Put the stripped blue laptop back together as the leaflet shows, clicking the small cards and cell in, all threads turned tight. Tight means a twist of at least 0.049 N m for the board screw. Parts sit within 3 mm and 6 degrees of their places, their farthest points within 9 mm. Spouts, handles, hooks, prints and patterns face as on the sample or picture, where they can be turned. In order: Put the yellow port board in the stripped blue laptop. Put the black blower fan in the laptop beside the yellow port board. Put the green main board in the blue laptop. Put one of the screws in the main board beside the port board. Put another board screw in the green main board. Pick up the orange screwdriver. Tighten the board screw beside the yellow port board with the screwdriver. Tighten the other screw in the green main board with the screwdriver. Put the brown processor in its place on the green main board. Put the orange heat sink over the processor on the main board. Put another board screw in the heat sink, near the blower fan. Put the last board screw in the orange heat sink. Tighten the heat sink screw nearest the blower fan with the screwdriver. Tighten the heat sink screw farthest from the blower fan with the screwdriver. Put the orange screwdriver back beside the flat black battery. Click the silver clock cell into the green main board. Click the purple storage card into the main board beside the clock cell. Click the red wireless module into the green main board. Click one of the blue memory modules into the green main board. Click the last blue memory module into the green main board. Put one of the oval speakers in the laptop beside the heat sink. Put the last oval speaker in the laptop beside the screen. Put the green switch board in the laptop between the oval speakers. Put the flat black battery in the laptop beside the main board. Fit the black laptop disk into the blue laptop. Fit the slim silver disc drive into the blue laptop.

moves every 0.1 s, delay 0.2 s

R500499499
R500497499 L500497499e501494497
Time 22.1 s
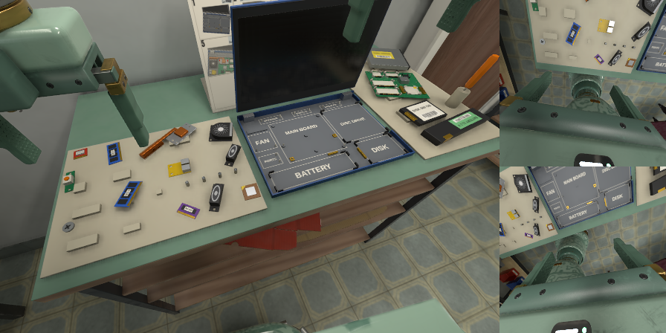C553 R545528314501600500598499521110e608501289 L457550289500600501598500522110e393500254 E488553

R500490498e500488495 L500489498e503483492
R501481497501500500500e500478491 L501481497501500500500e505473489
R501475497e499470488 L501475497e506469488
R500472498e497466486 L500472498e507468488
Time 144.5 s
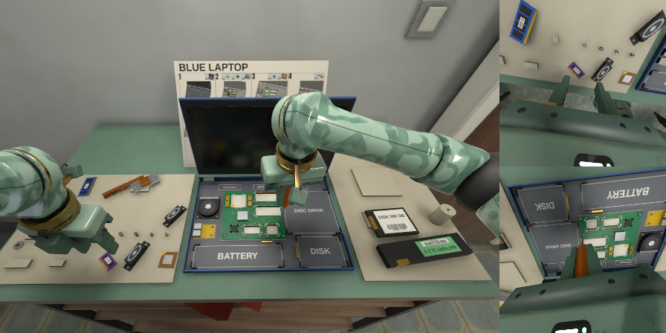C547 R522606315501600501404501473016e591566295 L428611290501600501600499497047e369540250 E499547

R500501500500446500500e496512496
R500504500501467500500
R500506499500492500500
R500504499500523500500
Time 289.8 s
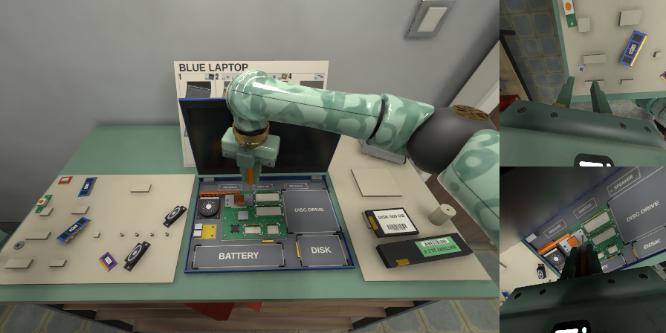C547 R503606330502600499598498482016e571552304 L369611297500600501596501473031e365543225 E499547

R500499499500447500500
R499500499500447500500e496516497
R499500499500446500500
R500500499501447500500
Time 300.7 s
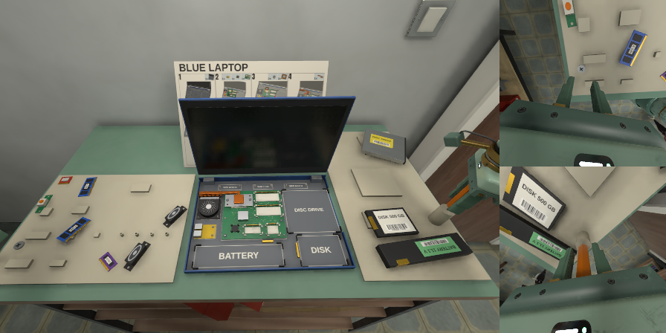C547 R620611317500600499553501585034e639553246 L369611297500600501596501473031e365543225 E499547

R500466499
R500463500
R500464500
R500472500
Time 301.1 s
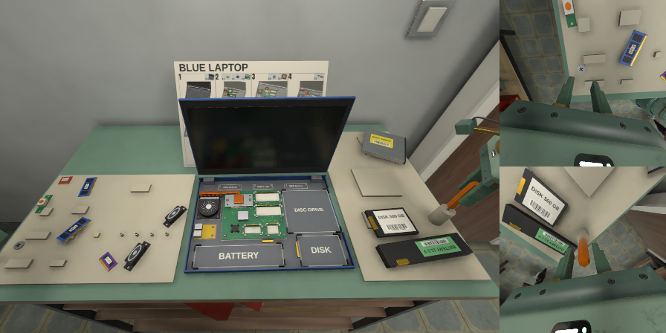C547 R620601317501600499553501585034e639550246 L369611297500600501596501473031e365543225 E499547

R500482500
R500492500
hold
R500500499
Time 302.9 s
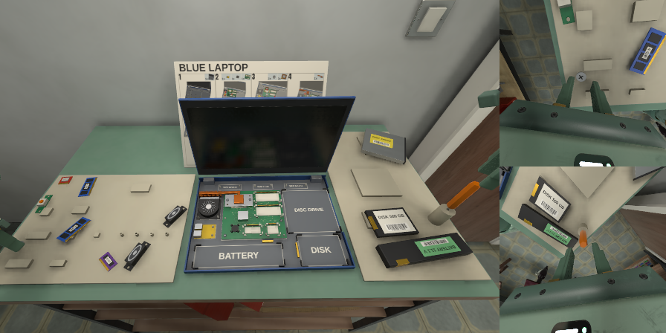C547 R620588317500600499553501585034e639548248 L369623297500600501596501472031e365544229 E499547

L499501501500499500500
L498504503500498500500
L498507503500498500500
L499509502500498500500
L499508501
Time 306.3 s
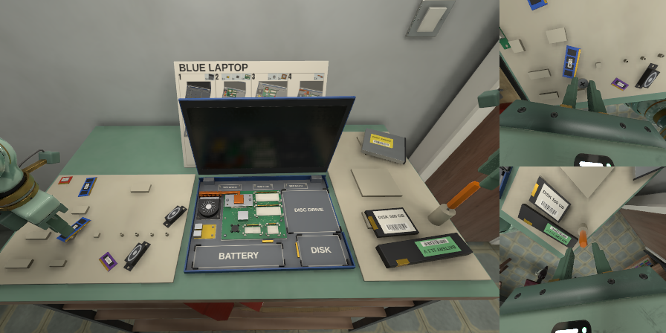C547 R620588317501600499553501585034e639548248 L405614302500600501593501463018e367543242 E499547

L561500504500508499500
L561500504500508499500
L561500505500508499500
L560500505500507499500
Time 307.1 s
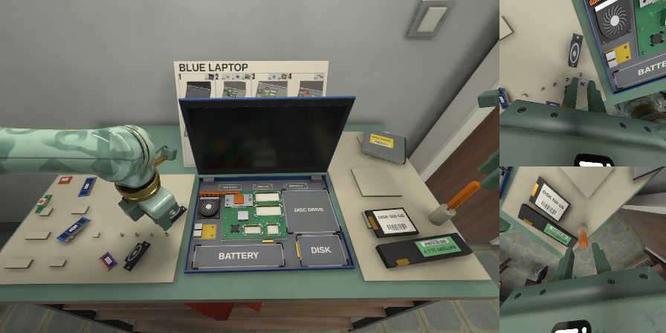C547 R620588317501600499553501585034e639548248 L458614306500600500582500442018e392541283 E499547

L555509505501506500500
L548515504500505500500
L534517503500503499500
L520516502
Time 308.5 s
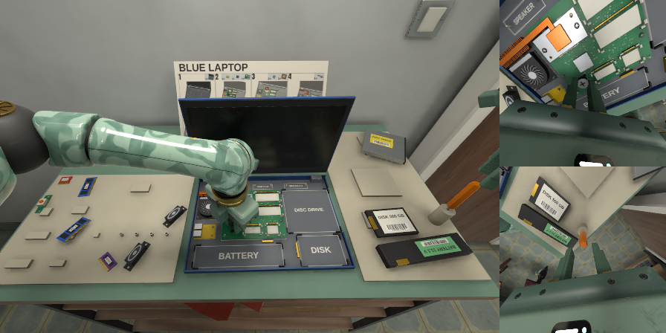C547 R620588317500600499553501585034e639548248 L494623309500600500573500432018e425548300 E499547

L500503499
L500502499
L500501500
hold
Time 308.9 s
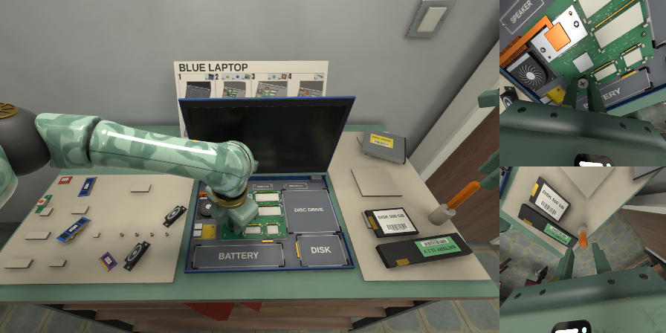C547 R620588317500600499553501585034e639548248 L494624309500600500573500432018e425549300 E499547

hold
hold
hold
L500500500500500500510
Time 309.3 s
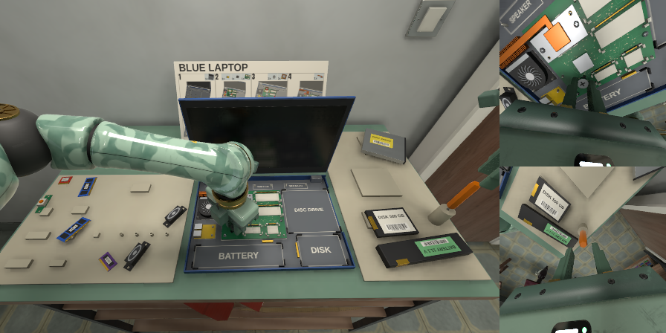C547 R620588317500600499553501585034e639548248 L494625309500600500573500432018e425549300 E499547

L499500500500500500507
hold
hold
L500499500
L501495500
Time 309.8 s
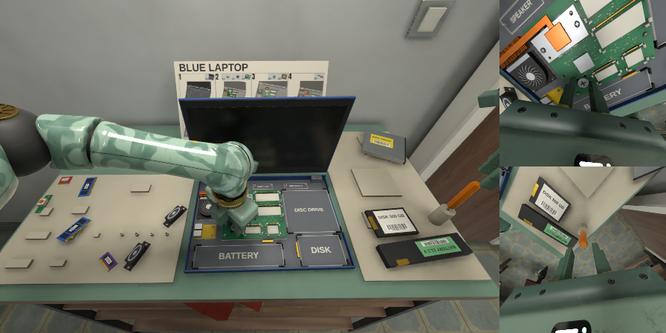C547 R620588317500600499553501585034e639548248 L494625309500600500573500432025e425549300 E499547

L501492500
L500494500
L500498499
hold
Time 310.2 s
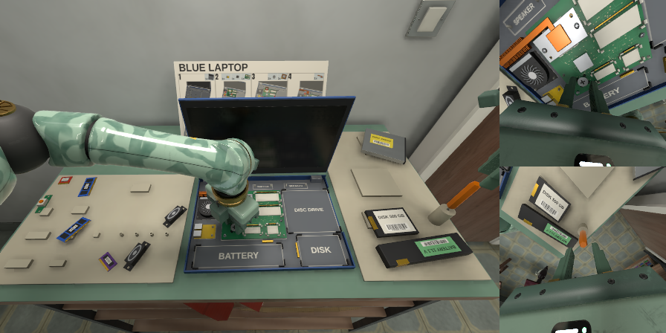C547 R620588317500600499553501585034e639548248 L494623310500600500573500432025e425548300 E499547

L500499500500500500475
hold
hold
L500500499
hold
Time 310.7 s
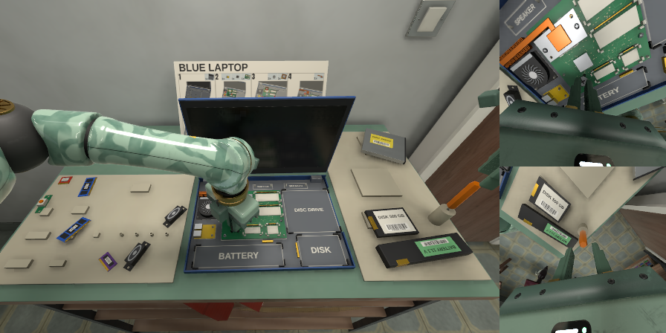C547 R620588317500600499553501585034e639548248 L494622310500600500573500432000e425547300 E499547

L500502499
L500504500
L500505500
L500505499
hold
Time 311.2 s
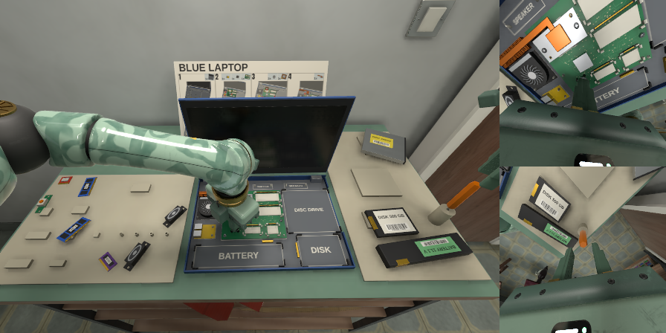C547 R620588317500600499553501585034e639548248 L494623310500600500573500432000e425548300 E499547

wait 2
L499502500
L499503500
L499506500
L499508500
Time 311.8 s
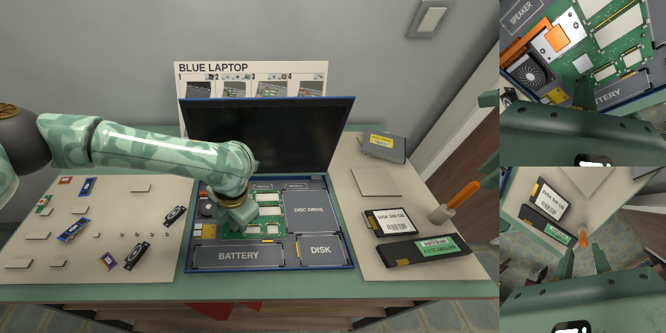C547 R620588317500600499553501585034e639548248 L494624310500600500573500432000e425549300 E499547

L499509500
L499511500
L499512500
L499513500
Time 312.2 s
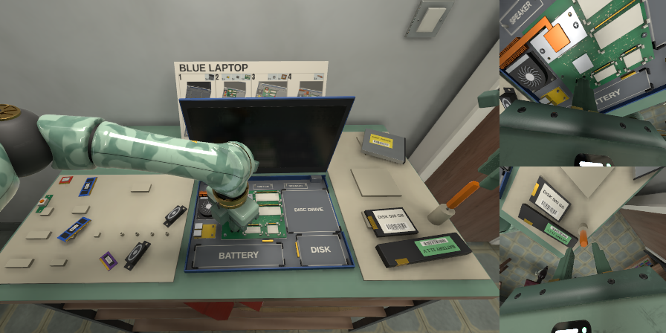C547 R620588317500600499553501585034e639548249 L494625310501600501573500432000e425549300 E499547

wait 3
L499509500
L499505500
L498496499500499500500
L494486498500498500500
L484477495500493500500
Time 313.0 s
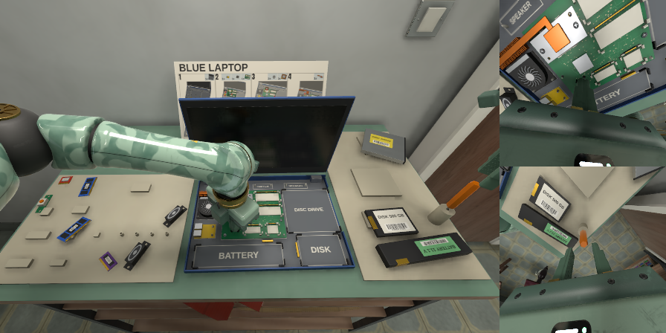C547 R620588317500600499553501585034e639548248 L494625310500600500573500432000e425549300 E499547

L472475491500486500500
L459481488500476500500
L449488486500466500534
L445494484500459500500
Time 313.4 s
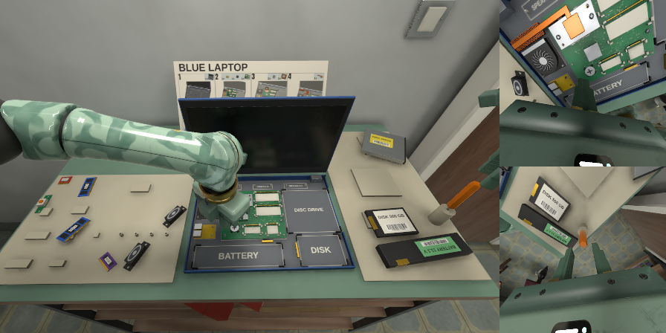C547 R620588317500600499553501585034e639548248 L487617307500600501580500440000e418542298 E499547

L444498483499456500500
L444500483499455501500
L443500483499454501500
L444501484500454500500
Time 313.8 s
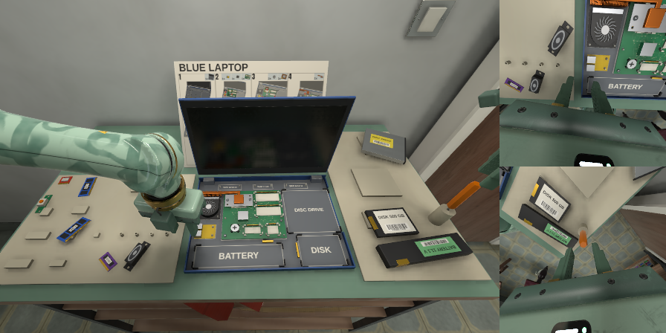C547 R620588317500600499553501585034e639548248 L465613301501600501600499493034e397536287 E499547

L445504484500457500500
L448510485499464501500
L454515486499472501500
L466518490500481501500
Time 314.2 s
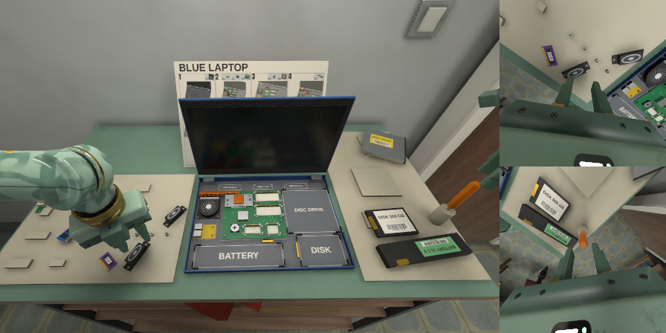C547 R620588317500600499553501585034e639548248 L441614294501600501582498557034e377536266 E499547

L479517493500490501500
L490512497500496501500
L497507500
hold
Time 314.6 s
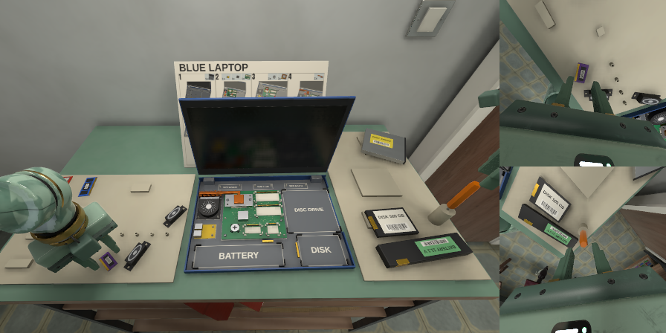C547 R620588317500600499553501585034e639548248 L426621289501600501562499578034e370541251 E499547

hold
hold
L500502500
L499505501500501500500
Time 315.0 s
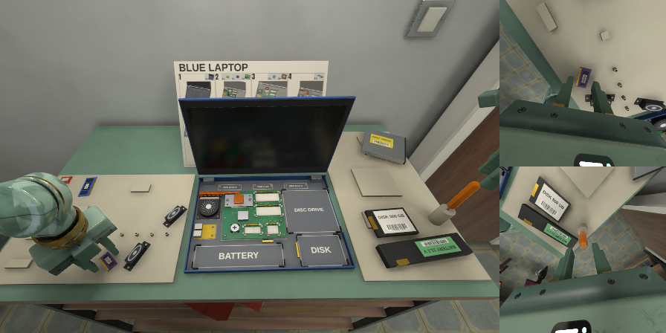C547 R620588317500600499553501585034e639548248 L425623289500600501561499579034e370541251 E499547

L498507501
L498508500
L499507500
L500505500
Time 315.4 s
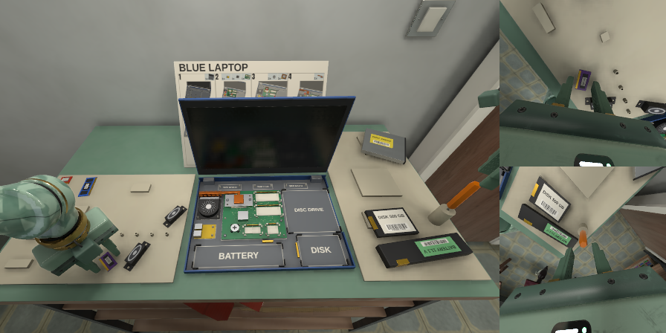C547 R620588317500600499553501585034e639548248 L425626290500600501562499579034e370542252 E499547

hold
hold
L500501500500500500466
hold
hold
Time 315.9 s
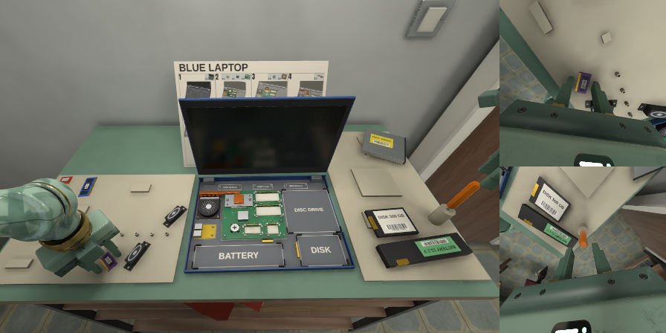C547 R620588317500600499553501585034e639548248 L425627290500600501562499579034e370543252 E499547

hold
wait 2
L500498500
L500495500
L502490500500501500500
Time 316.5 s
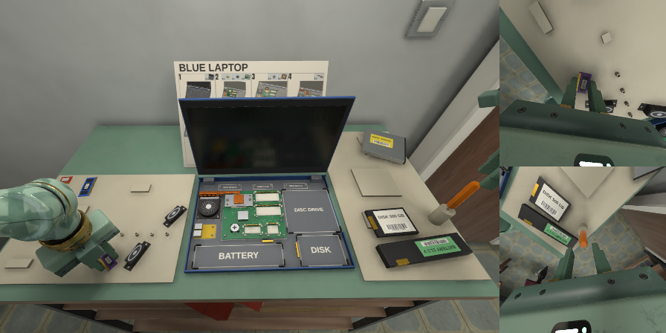C547 R620588317500600499553501585034e639548248 L424627290500600501562499579021e370543252 E499547

L505484500499503500500
L515479503500509500500
L526476506500516500500
L537478508500525500500
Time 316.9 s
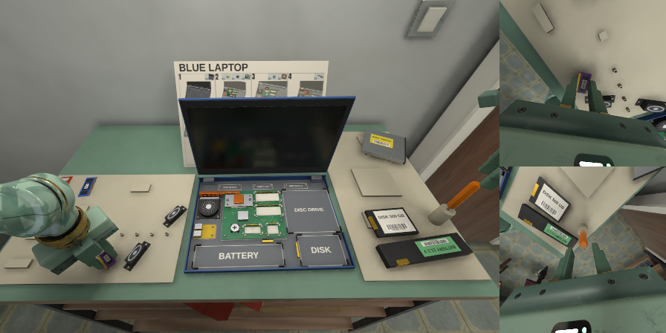C547 R620588317500600499553501585034e639548248 L426623290500600500563500577021e370541252 E499547

L544484510500534500500
L546491510500541500500
L546497510499544499500
L546500510500545499500
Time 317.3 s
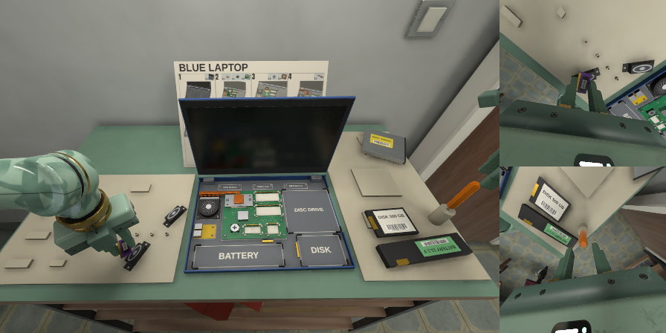C547 R620588317501600499553501585034e639548248 L438615293500600501583500556021e377537266 E499547

L545500510500546499500
L545500510500546499500
L546500510500546499500
L545500510501545499500
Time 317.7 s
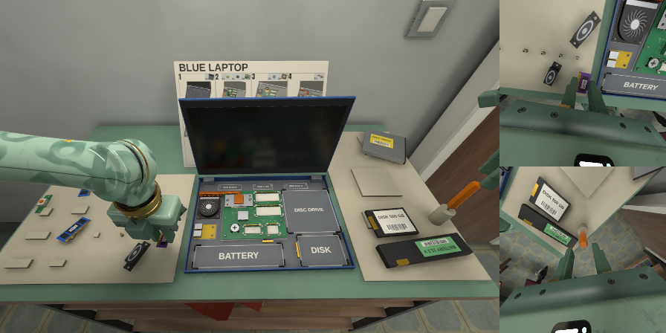C547 R620588317501600499553501585034e639548248 L460614298500600500599500484021e393537284 E499547

L545500510501545499500
L545501510500545499500
L546503510500543499500
L545509510501538500500
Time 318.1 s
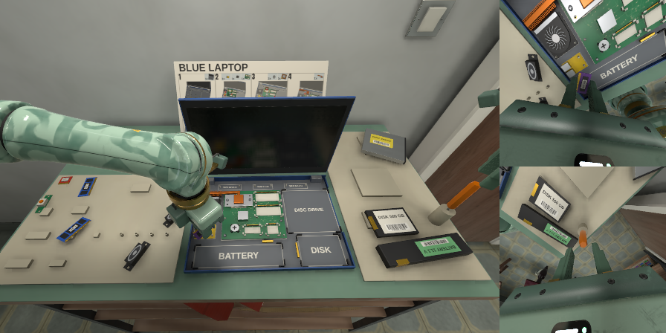C547 R620588317501600499553501585034e639548248 L478614302500600500572500430021e411540295 E499547

L541514509501531500500
L530517507501520499500
L519517505501511499500
L508512503501505499500
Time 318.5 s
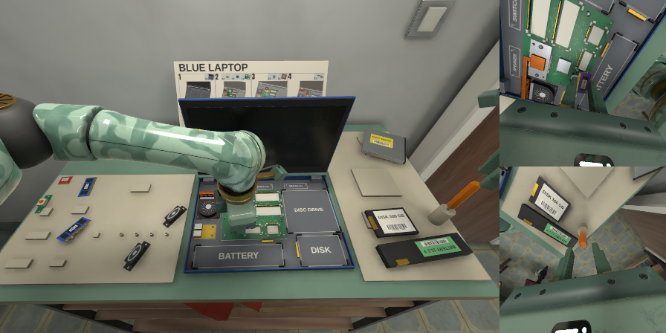C547 R620588317501600499553501585034e639548248 L499617307499600500514500401021e429547301 E499547

L502507501
hold
hold
hold
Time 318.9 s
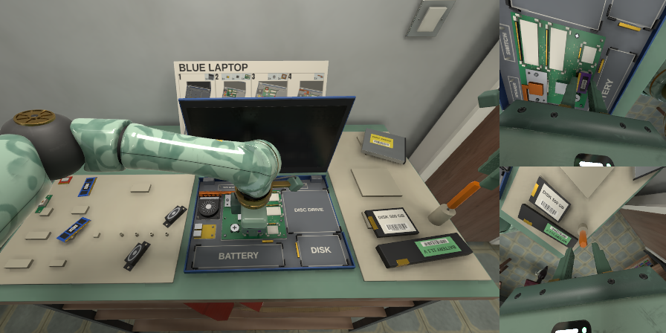C547 R620588317500600499553501585034e639548248 L505623308501600501503501400021e434552301 E499547

L499500500
L499501499
L499502499
L499502500
L499503500500499501500
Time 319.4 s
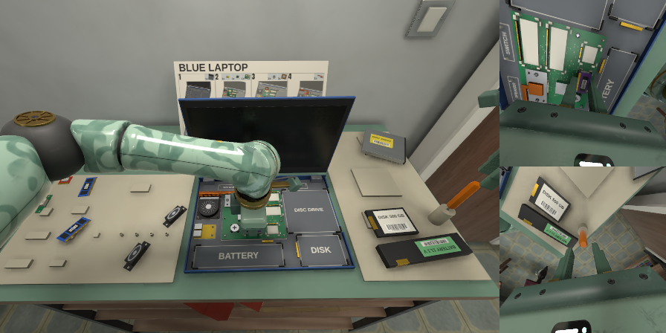C547 R620588317500600499553501585034e639548248 L505623308501600501503501400021e434553301 E499547

L499504499
L500503499500500500500
L500502500
hold
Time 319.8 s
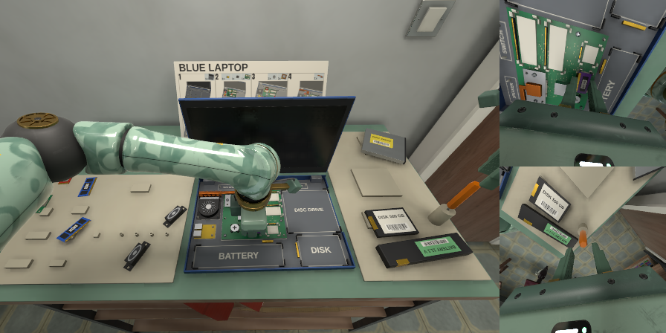C547 R620588317500600499553501585034e639548248 L504625308500600500504500400021e435553301 E499547

hold
hold
hold
L500500499500500500510
L500500499500500500507
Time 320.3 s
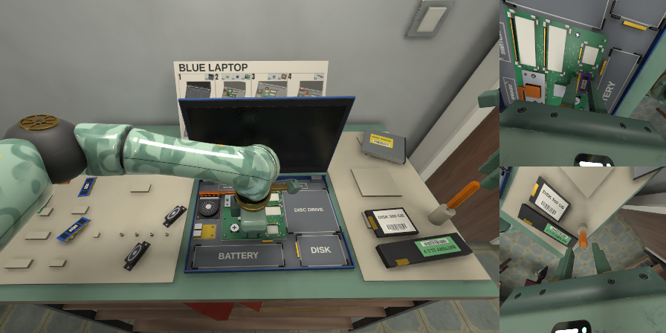C547 R620588317500600499553501585034e639548248 L504625308500600500504500400021e434554301 E499547

L500499500
L500494499
L500490498
L500492499
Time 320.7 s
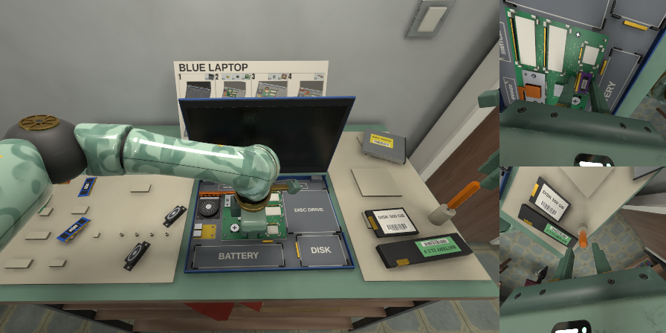C547 R620588317500600499553501585034e639548248 L505625308500600501504501400028e434554301 E499547

hold
hold
L500500499500500500472
hold
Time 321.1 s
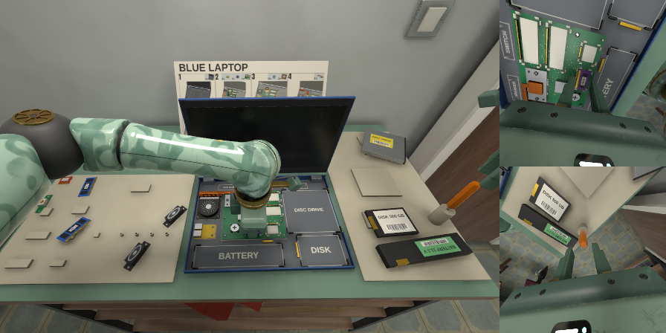C547 R620588317500600499553501585034e639548248 L505622308500600500504500400028e434552301 E499547

hold
hold
hold
L500502500
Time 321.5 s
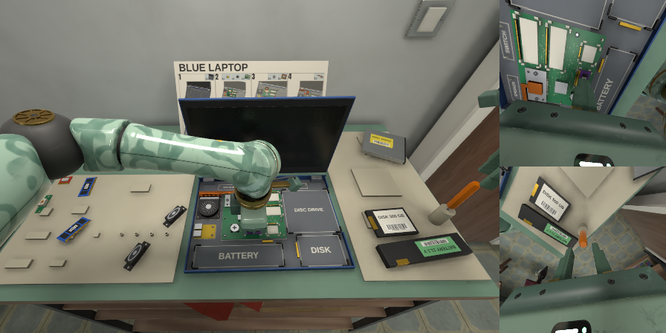C547 R620588317500600499553501585034e639548248 L505622308500600500504500400000e434552301 E499547

L500504500
L500505500
L500504499
L500502499
hold
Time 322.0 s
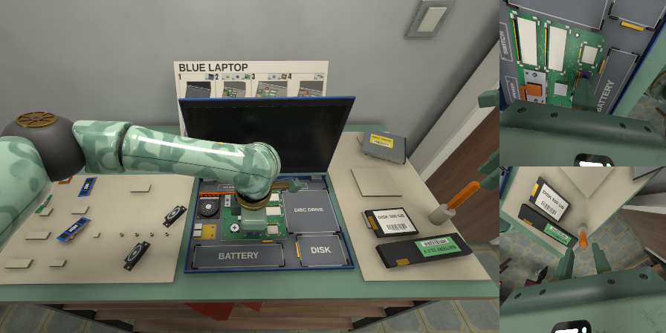C547 R620588317500600499553501585034e639548248 L505624308500600500504500400000e435553301 E499547

hold
L499503500
hold
L499506499
L499508499
L499510499
L499511499
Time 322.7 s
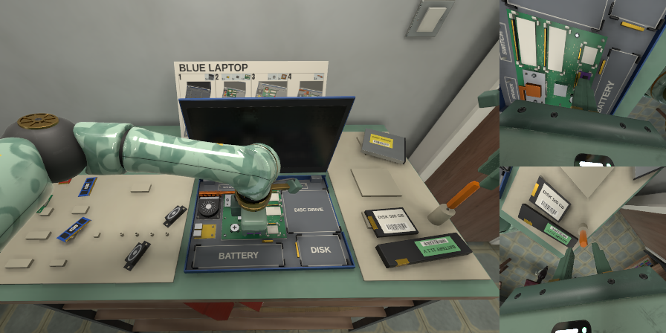C547 R620588317500600499553501585034e639548248 L505624308501600501504501400000e435553301 E499547

L499512499
L499513499
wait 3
L499509499
L499505499
